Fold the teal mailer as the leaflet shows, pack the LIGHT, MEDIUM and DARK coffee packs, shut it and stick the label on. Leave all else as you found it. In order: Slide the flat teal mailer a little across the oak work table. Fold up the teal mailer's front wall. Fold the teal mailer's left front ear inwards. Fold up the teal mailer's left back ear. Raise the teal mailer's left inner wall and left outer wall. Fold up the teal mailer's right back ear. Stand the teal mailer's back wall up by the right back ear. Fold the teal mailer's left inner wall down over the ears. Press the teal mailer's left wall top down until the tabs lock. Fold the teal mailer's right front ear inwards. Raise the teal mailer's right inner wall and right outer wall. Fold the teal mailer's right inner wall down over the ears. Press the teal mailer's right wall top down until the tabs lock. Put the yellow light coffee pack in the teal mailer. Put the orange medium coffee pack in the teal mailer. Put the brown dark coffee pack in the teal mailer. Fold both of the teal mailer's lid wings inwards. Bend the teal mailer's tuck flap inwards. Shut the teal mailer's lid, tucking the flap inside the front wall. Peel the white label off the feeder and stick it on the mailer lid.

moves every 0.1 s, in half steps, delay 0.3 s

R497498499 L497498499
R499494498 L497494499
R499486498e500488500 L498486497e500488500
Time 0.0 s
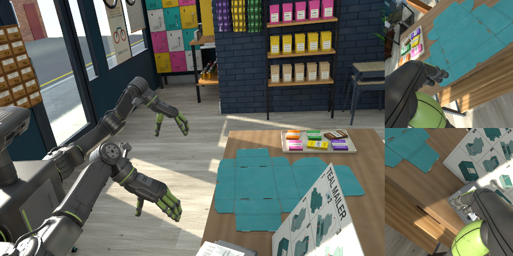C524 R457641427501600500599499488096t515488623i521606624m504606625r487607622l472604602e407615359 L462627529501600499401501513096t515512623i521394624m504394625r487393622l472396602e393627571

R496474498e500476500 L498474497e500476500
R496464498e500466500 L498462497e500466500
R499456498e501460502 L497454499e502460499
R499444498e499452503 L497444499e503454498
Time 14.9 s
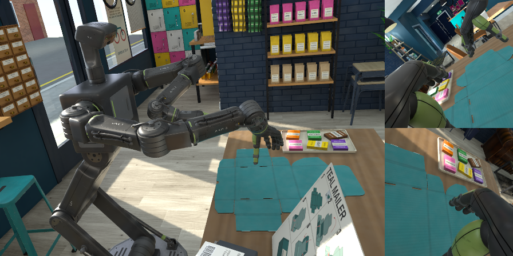C524 R546638489501600501561498579096t515488623i521606624m504606625r487607622l472604602e460595451 L496632521550586492414551509096t515512623i521394624m504394625r487393622l472396602e491577585

hold
L498498501498500501500
hold
hold
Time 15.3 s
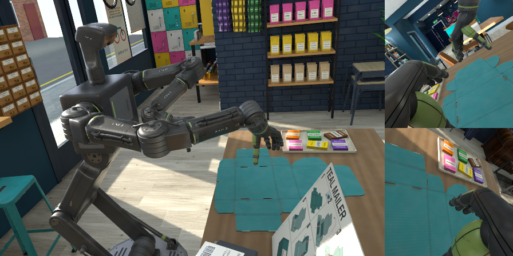C524 R546638489501600501561498579096t515488623i521606624m504606625r487607622l472604602e460595451 L490634517551584483416553511096t515512623i521394624m504394625r487393622l472396602e490578580

hold
L498496504
hold
L498496504
hold
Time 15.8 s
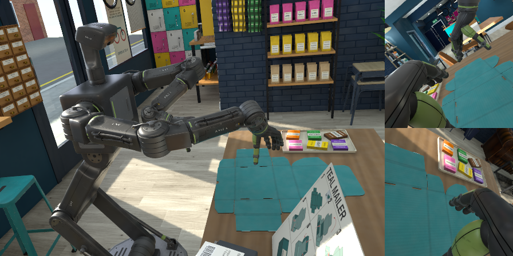C524 R546638489501600501561498579096t515488623i521606624m504606625r487607622l472604602e460595451 L490634517551585483416553511096t515512623i521394624m504394625r487393622l472396602e490578580

hold
R498532501t500502501i500498501m500498500r500498500l500498501 L498534501t500498501i500502501m500502500r500502500l500502501
R497568502t500506501i500493501m500499500r500494500l500496502 L497570502t500489501i500512501m500512500r500512500l500509505e502546480
R497588502t500509502i500496501m500498500 L498588501t500489501r500512500l500508504e500556477
R498578501t500506501i500496500m500495500l500499501e500536512 L498580501t500486500i500512500m500512500r500512500l500507503e497552480
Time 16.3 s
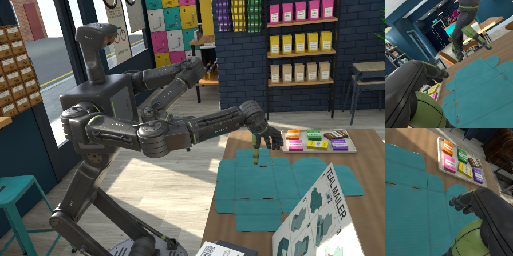C524 R546638489501600501561498579096t515488623i521606624m504606625r487607622l472604602e460595451 L490634517551584483416553511096t515512623i521394624m504394625r487393622l472396602e490578581

R497548502t500504500i500496500r500495500l500496502e502522511 L497548502t500488500i500511500m500512500r500512500l501511503
R498510504m500495500 L498512504t500487500i500512500m500512500r500512500l500513502
Rm500495500l500499501 Lt500487500i500512500m500512500r500512500l500511501
Rt500510501i500495501l500499501 Lt500494500i500504500m500505500r500505500
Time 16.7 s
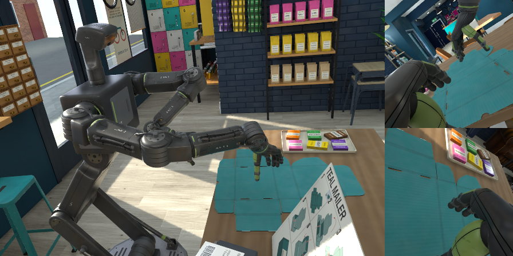C524 R546656489500600501561499579090t515496625i521600625m504602625r488601622l472601604e460604452 L490652517550585483416553511076t515498624i521408625m504407625r488407622l473407608e490589576

Rt499500500i500500499 Lt500496500i500505500m500505500r500505500l500501499
Rt500499500i500501500 Lt500499500i500502500m500501500r500503500
R500496504 Lt500490499i500507499m500503499
L498498501t500496500i500502500m500502500
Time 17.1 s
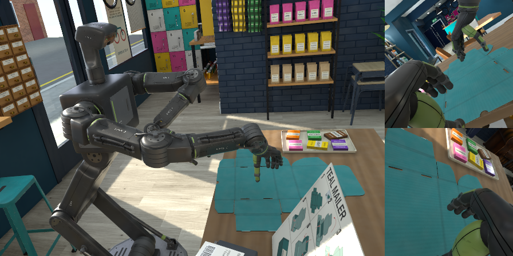C524 R546656489501600501561498579079t515501625i521594626m504597625r488597622l472598606e460605452 L489653518551585483416553511051t515486624i521420626m504419625r488419622l473420610e490590576

Lt501488498i500507499m500505499
Lt500504500i500498500m500501500
hold
Lt499507501
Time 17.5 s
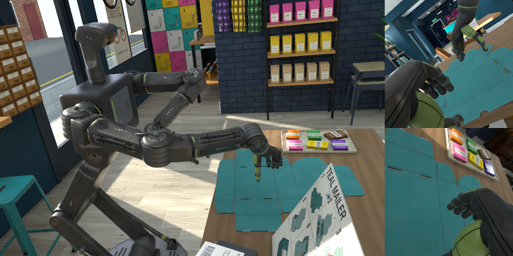C524 R546656490501600501561498579083t515498625i521596626m504597625r488597622l472596607e460604453 L490653517551585483416553511041t515480624i521425625m504422625r488422622l473420609e490590576

R500518504
R506554506
R509572506
R509560506
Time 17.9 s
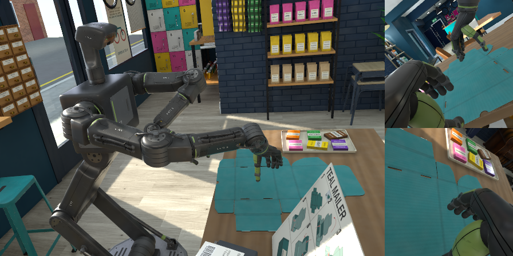C524 R546657490501600501561498579084t515498625i521596626m504597625r488597622l472596607e460604453 L489653517551585483416553511045t515483624i521424625m504423625r488422622l473420609e490590576

R503538505
R498524504
R496518500
R496516500
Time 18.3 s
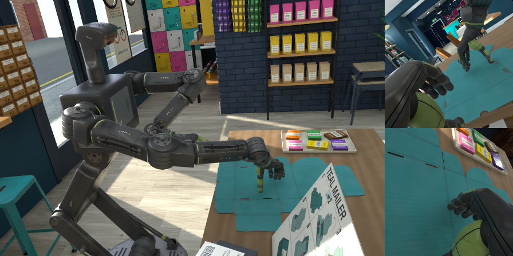C524 R548670491500600502561498579084t515498625i521596626m504597625r488597622l472596607e462611460 L490653517550585483416553511045t515483624i521423625m504423625r488422622l473420609e490590576

R497512502
hold
hold
hold
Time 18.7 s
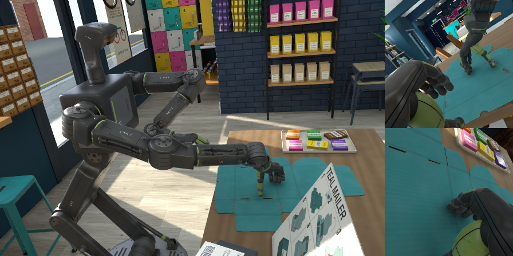C524 R549673491501600502561498579084t515497624i521596626m504596625r488597622l472596607e462613463 L489653518551585483416553511045t515483624i521423625m504423625r488422622l473420609e490590576

R489512505
R480512513500502500500
R472514520500504500500m500502501
R469514522499504503500e483504468
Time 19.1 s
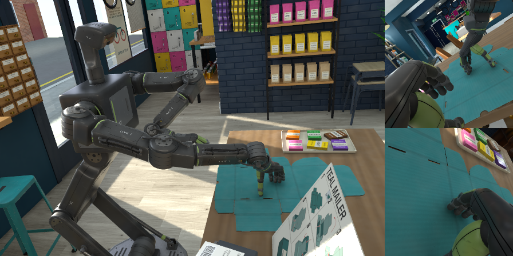C524 R549673491501600501561498579084t515497624i521596626m504595625r488597622l472596607e462613463 L489653518551585483416553511045t515483624i521423625m504423625r488422622l473420609e490590576

R469514522499504503500t506503501m501501501
R470514524499504503500t506503501
R470516524t506503501m503499502
R470516524502504503500t507504501
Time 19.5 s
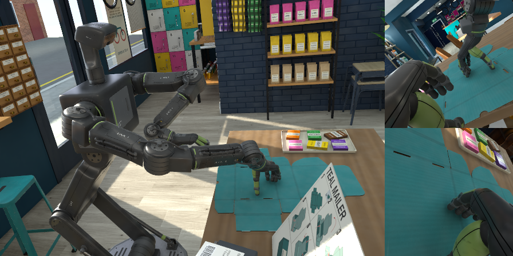C524 R545673494502600501564498577086t512496624i521596626m502598625r488597622l472596607e459613456 L489653517551585483416553511045t515483624i521423625m504423625r488422622l473420609e490590576

R469516522500504504500t505504501m503499501
R471518521t503507501i500498500m501498500
R476518515499502503500t502511502i500495501m501496500
Rt504513502i500495501m501495500
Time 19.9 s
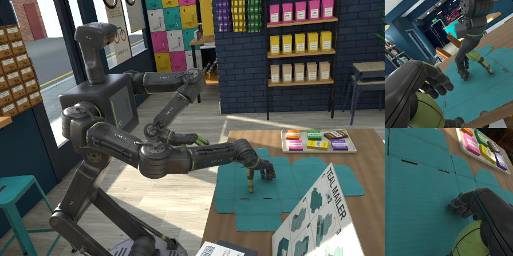C524 R540673498503600501567497575087t513496624i521596626m503599626r488597622l472596607e456613450 L489653517551585483416553511045t515483624i521423625m504423625r488422622l473420609e490590576

Rt506511502
Rt506509501i500499500
R492514503 L506500506501500502500t500501500i500499500m500499500
R493494493502502503500 L538502523504500510500
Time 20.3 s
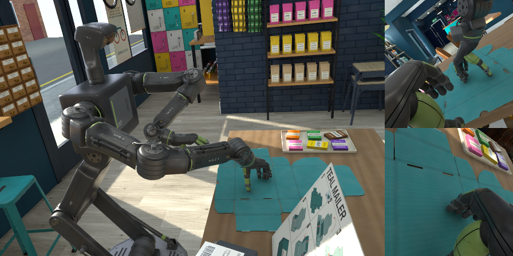C524 R538673499503600501567498574082t509499624i521593626m503597625r488597622l472596607e456612449 L489653517551585483416553511045t515483624i521423625m504423625r488422622l473420609e490590576

R496470479502506503500t505509501i500497500m500497500r500498500l500499500 L571506543507500519500t500502500i500498500m500498500r500499500l500499500e518484604
R505458466499518503500t503509500i500495500m500496500 L589508555508500524500e513486626
R506460461498530504500t501495499i500500499m500498500r500496500l500499501 L588508558506500525500i500498500r500498500l500498500e502478617
R507474451497536507500 L587506556506498525500t500501500e494470600
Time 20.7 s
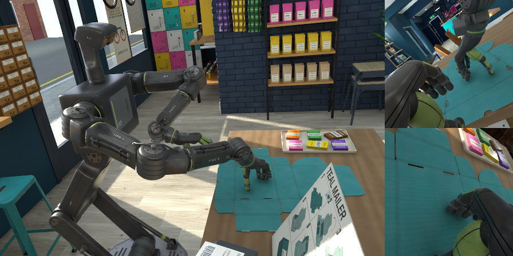C524 R538671497501600501569499573072t514507625i521592626m504594625r488597622l472595607e455611447 L497654522544588486412546512047t515484624i521422625m504422625r488422622l473420609e492588587

R509484443497536507500t500493499i500501499m500498500r500496500l499500500 L588508554508498524500t500502500m500499500e490470586
R510492437497536507500t500498500l500499500 L590508552508500524500r500499500l500499500e487478570
R510494437497536507500t500501500i500499500m500499500r500496500l500497501 L590508552506500525500i500498500m500498500r500499500l500499500e486480553
R510498437498536508500t500507500i500497500m500499500 L588510554506500525500
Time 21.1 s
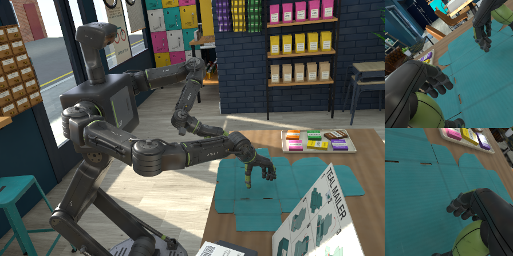C524 R540666489497600500582503557073t515504624i521591625m504592625r488593622l472594608e454606444 L513656533529595490406531513050t515485624i521421625m504421625r488420622l473418609e492584605

R508496438497536507500t500504500i500496500m500496500r500496500l500497501 L586508555509498525500t500501500r500498500l500499500
R510494437497538507500t500508500i500495500m500497500r500498500e504484502 L585510553509498525500l500499500
R510496437495538508500t500502500m500496500r500497500l500497501 L586510550508500524500t500502500i500499500m500498500r500498500l500498500
R509500440495536508500t500505500i500497500m500499500 L582514548508500524500
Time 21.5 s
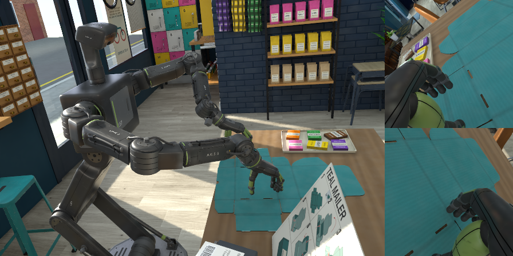C524 R542665475491600500594508533069t515506624i521589625m504591625r488589622l472591608e453604442 L532659544511599494402512514053t515487624i521419625m504419625r488419622l473417609e489579617

R507502444497534507500t500509500i500494500m500497500r500496500l500496500 L573520544508500524500i500498500r500499500
R506506449497534507500t500502500i500498500m500499500 L561526537506500520500
R507512458496532505500t500506500i500496500m500497500 L548530531505500516500
R504520469497520502500t500495500i500502500m500497500 L533532522
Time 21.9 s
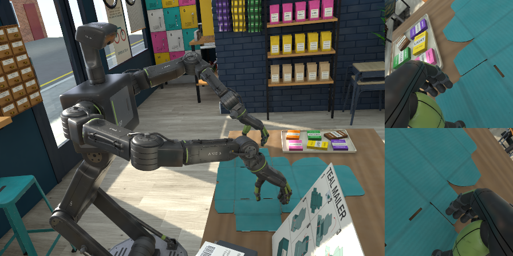C524 R545665461486599501599514505060t515511624i521584625m504587625r488586622l472588609e454601442 L550662555492600500401492514056t515488624i521418625m504418625r488417622l473415609e489579617

R499526479 L520532516
R498526489500500500500m500499500 L510530508
R498526497 L503526505
R497516499 L499516503
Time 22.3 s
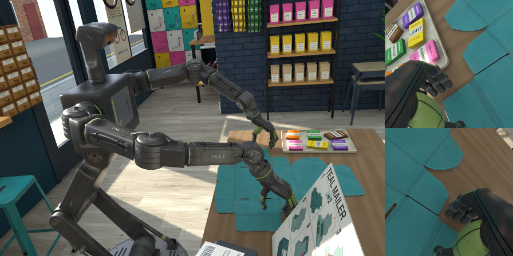C524 R547669453483599502598517487053t515514624i521582625m504584625r488583622l472585609e456602445 L559669561483598502402482513057t515489624i521417625m504417625r487417622l473415609e491587612

L498504501500500500500
hold
Li500500501
R494508501i501502501 L497502499
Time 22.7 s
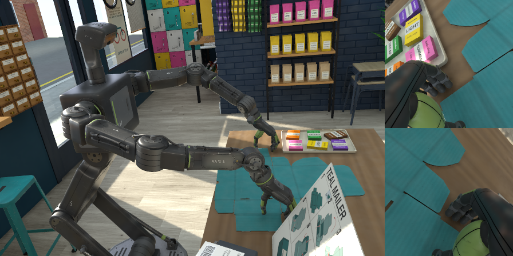C524 R547672452484599502598516487056t515511624i521582625m504582625r488583622l472585609e456605447 L561673562484599502402483513057t515489624i521417625m504417625r487417622l473415609e491591611

R491506508i501503501 L492502498
R488506515m500502501 L486502497
R488504522m500501500 L482502497i500499500
R486504523 L480502498
R479504523499500503500m500499500e497492492 L482504504501502502500
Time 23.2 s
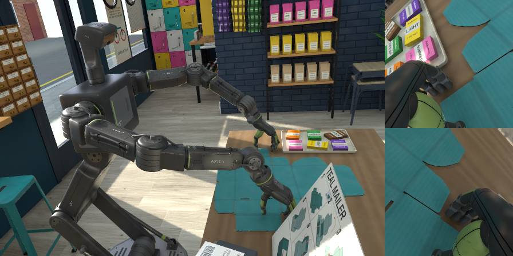C524 R547672452484599502598516487057t515511624i521582625m504583625r488583622l472585609e456605446 L561673562484599502402483513057t515489624i521417626m504417625r487417622l473415609e491591611

R472504523499502503500 L484504512i500502500
R468504525 L485504517501504502500i500503500
R467504523500504504500i501497500 L484504520501504502500i500504500
R467504523 L484502520501504502500
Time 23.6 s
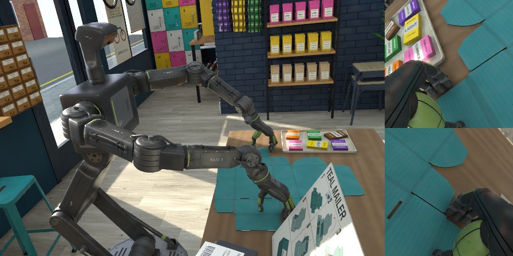C524 R545672456484599502598516486059t515511624i521586626m504583625r488583622l472585609e455603444 L558673561484599502402484514058t515489624i521414626m504417625r487417622l473415609e491590612

R467504523499504503500i501496500 L484502520501504502500i500504500
R469504522501504502500i500496500 L484502520501504502500
R469504522501504502500i500495500 L486502518501504502500
R469504522 L486502518501504502500
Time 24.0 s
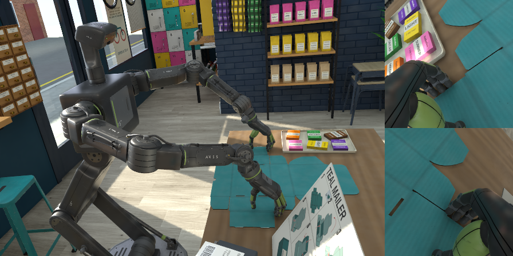C524 R539672460484599503597516483059t515511624i521586626m504583626r488583622l472585609e452601440 L556673564484599503403484517057t515489624i521416625m504417625r487417622l473415609e490589617

R469504519500502504500 L487502517501504502500
R478502514500502504500i500497500 L489502512
hold
Rm500501500 L495502503i499500500
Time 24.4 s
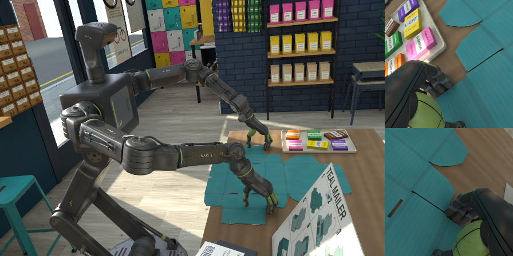C524 R534672464485599503597516480057t515511624i521583625m504583626r488583622l472585609e449601437 L553673568484599503403484520056t515489624i521418625m504417625r487417622l473415609e489588621

Ri500499500
R495500503i500501500r500501500l500501500 L494498501
R499486513500494500500m500502500 L480478491500500500500
R503468524502488499500t500498500i500503500m500503500r500502500l500503500e508482505 L466454479498500497500t500499500i500501500r500501500l500501500
R507460531502476496500i500503500r500502500 L448448466496500486500m500501500
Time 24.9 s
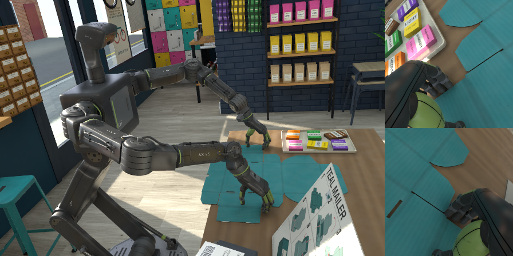C524 R532672466484599504596517479057t515511624i521581625m504583625r488583622l472585609e449600436 L552673569484599503404484521056t515489624i521418625m504417625r487417622l473415609e488588622

R505466535501468494500t500496500i500505500m500503500r500503500l501501501 L433462461492502476500m500500501r500502500l500502500e485490536
R506480539502464492500i500503500 L421476453488502470500t501495500i500503500m500501500r500501500l500501500
R506492543502462492500t500496500i500504500m500503500r500504500l501502500 L412486446488502470500t500498500i500502500m500502500r500502500l500501500
R505500546503462493500l500503499 L407492442488502470500t500495500i500503500m500502500r500501500l500501500
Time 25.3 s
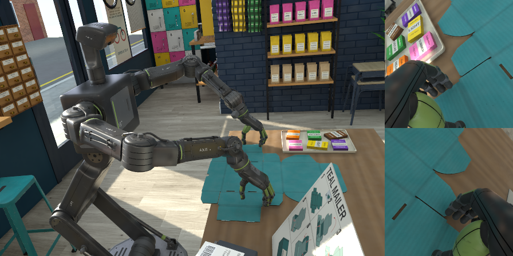C524 R533668470484599503598516489060t515509624i521584625m504585625r488585622l472588609e450598436 L546666565489599502403488521056t515488624i521418625m504417625r488417622l473416609e486583626

R507498545503462493500t500496500i500504500m500503500r500504500l500504498 L405494442486502471500t500499500i500501500m500503500r500502500l500502500
R504498545503464493500e505510511 L402498441485502469500t500496500i500502500m500501500e514544470
R504496545503464493500t500496500i500503500m500504500r500503500l499504498e512510516 L403498440487502468500t500501500i501500500r500502500l500502500e519548451
R505498546503462493500 L407500442488502470500t500496500i500503500m500501500l500501500e521554435
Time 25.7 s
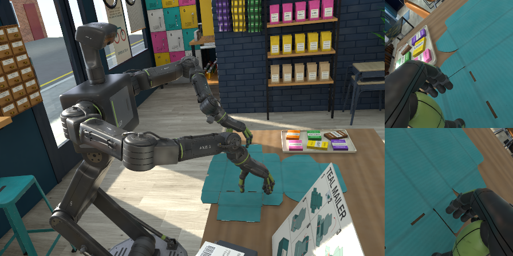C524 R534665479489599500598511516068t515506624i521588625m504588625r488589622l473589609e450598437 L529663554511599495403512522051t515485624i521421625m504419625r488419622l473417609e485587631

R505500546503462493500t500497500i500503500m500504500r500503500l499506498 L412506446489500471500t500501500i501500500m500500501r500502500l500501500e518566427
R506498543502464492500l499506498 L424516453489500471500t500496500i500502500m500501500l500501500e511570420
R505500542502464492500t500497500i500504500m500503500r500504500l499506497 L435526460489502474500t500501500i500499500m500502500e504568427
R504506540503462493500 L453532470492502484500t500501500i499500500
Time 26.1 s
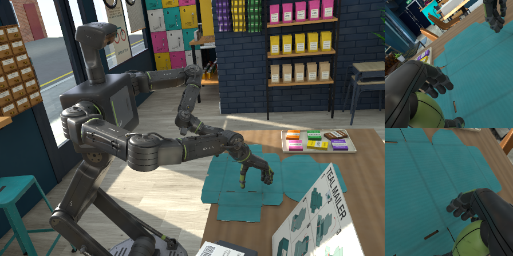C524 R536665489494600500590506543075t515502624i521592625m504592625r488592622l473590609e453601441 L510662541533593485409536521048t515483624i521422625m504420625r488421622l473419609e488597622

R502512534503464493500l500502499 L471540480
R503516527501476494500 L486546490
R500522519 L492546495
R499526513 L497530499i501500500
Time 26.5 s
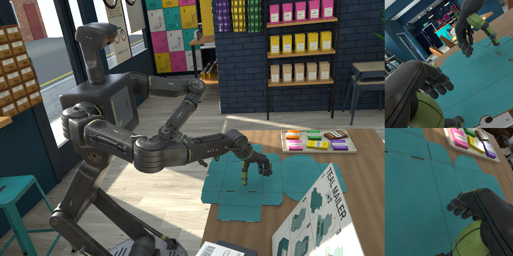C524 R538666498499600501575501566082t515499624i521595626m504595625r488596622l472594607e456605445 L497667532549584478417553518045t515482624i521423625m504422625r488422622l472420609e489611607

R499526506500500500500
R499524503
R497520502
R496518500
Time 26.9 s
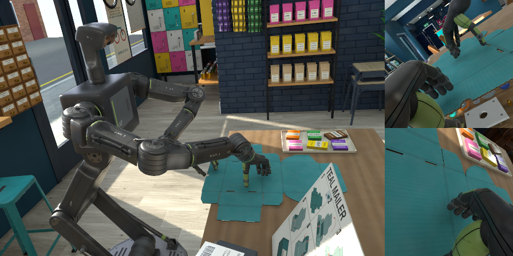C524 R538671502501600501568499574083t515498624i521596626m504595625r488596622l473595607e457610449 L496676530549584479417553518046t515483624i520423625m504422625r488422622l472420609e488618604

Rm500503500
hold
Rt501501501m500504501
Rt501502501m500505501
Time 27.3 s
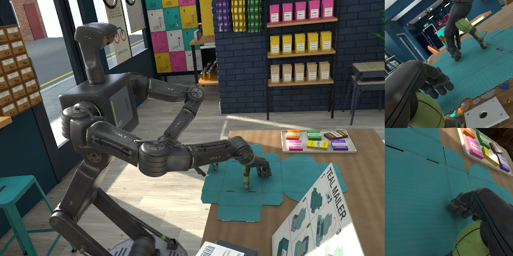C524 R539673503502600501568498574083t514497624i521596626m504593625r488596622l473595607e457611451 L495676530549584478417553518046t515483624i521423625m504422625r488422622l472420609e488618605

Rm500506501
L499498498
Rt501502500m500507501
Rm500508501
Rt501503500 L500500500
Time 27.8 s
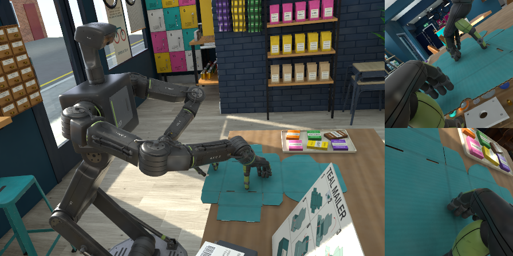C524 R539673503502600501568498574083t515497625i521596626m504593625r488596622l473595607e457611451 L496676530549584479417553518046t515483624i521423625m504422625r488422622l472420609e488618605

Rm500509501
Rt501503500
R491520501 L506498501
R488526503498498501500m500508501 L514498503
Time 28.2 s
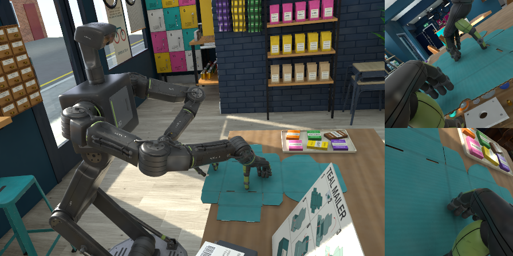C524 R539673502502600501568498574083t515497624i521596626m504594625r488596622l472595607e457611451 L496676530549584479417553518046t515483624i521423625m504422625r488422622l472420609e488618604

R486528504 L522498505
Rt502503501 L524498504
L521490503501498502500
L516476499503500505500
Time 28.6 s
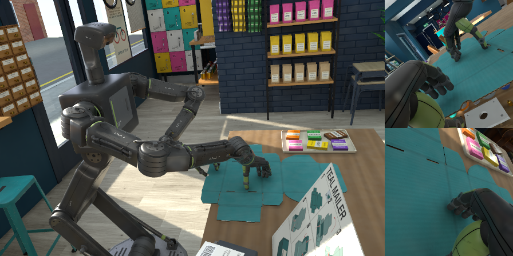C524 R539673503503600501567497574085t514497624i521596626m503597625r488596622l472595607e457611450 L498676530549584478417553518046t515483624i521423625m504422625r488422622l472420609e488617606

Rt504503501 L517464497503500508500
Rm501504500 L523462495502500511500
L526462496503500508500t500494500
Rm502502500 L526460496t500491500e507464507
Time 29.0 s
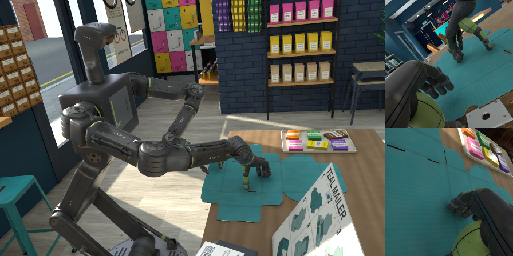C524 R538673503503600501567497574085t513497624i521596626m503598626r488596622l472595607e457611450 L501673530547586480416550519050t515488625i521423625m504422625r488422622l472420609e488615607

Rt505503501 L525462494498500497500t501488500e506470501
Rm502500501 L526464493495500489500t501486500
Rt506503501m502499501 L523474495497498488500t502486499
L514484496499498494500t502487499
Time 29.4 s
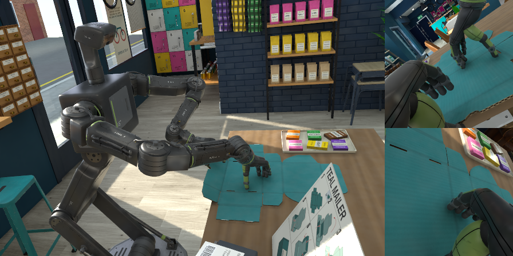C524 R539673503503600500567498574085t513498624i521596626m503600625r488596622l472595607e457611451 L505666530543588481413546520054t514491624i521423625m504422625r488422622l472420609e490608610

Rt503505501i500499500m501499501
Rt502509501i500496500m500498500 Lt502489499
Rt502511501m500497500
Ri500496500
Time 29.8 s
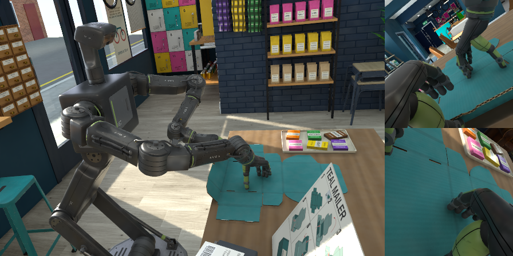C524 R539673503503600500567498574086t514497624i521596626m504600625r488596622l472595607e457611451 L509662529547586480416551518047t514484625i521423625m504422625r488422622l472420609e490606610

R489528497t502508501i500498501
Rt502505501i500500501 Lt501493499i500502500m500502500r500503500l500502500
R492530498t502504501 L510494496503502505500t501494499m500501500r500506500l500506500
R492530498501502502500t502503501i500501500 L516492492507502515500t501490499i500505500m500502500
